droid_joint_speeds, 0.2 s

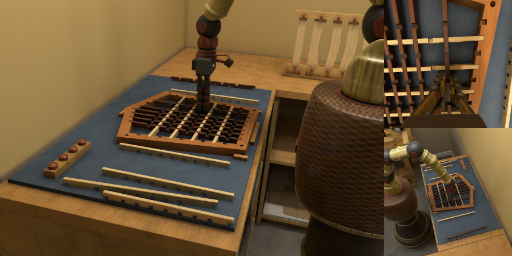R joints 15 23 38 92 1 27 -19, 545 -129 46, 0 1 -100, 7 -100 -1, 9. Torso joints 249. Base. Camera 181 1062 537, 29 -86 -42, -94 -34 4

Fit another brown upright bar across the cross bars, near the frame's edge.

[0.00, -0.02, -0.01, 0.01, 0.00, 0.01, 0.00, 1.00, 0.000, 0.000, 0.000, 0.00]
